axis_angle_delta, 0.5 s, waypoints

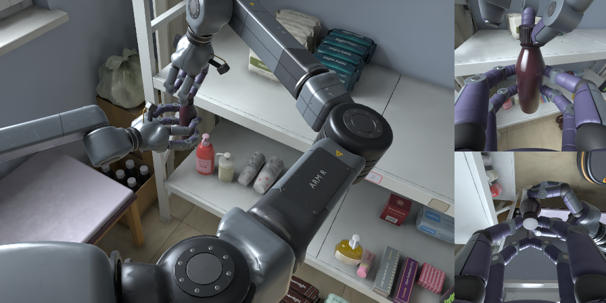R 712 -314 660, 17 21 -96, -78 63 0, 23, tips 23 -20 176, 22 22 175, -22 7 171, -22 -7 171. L 697 -326 563, 48 -84 -27, -87 -50 1, 41, tips 22 30 175, 22 -30 175, -22 -31 175, -22 30 175. Camera -98 -192 1299, 65 -21 -73, -25 -97 5

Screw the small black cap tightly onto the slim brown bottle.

right position: 0.6 -1.4 -0.2; rotation: 0.00 0.00 -1.00 49.4; gripper: 0.8; thumb: -0.1 1.7 -0.6; index: 0.0 -2.3 -0.9; middle: 0.0 -0.8 -0.4; ring: 0.0 0.8 -0.4
left position: -0.1 0.0 0.0; rotation: 0.29 -0.95 0.09 0.7; gripper: 2.7; thumb: 0.0 -2.0 -0.7; index: 0.0 2.9 -1.0; middle: 0.0 3.1 -1.1; ring: 0.0 -3.2 -1.3
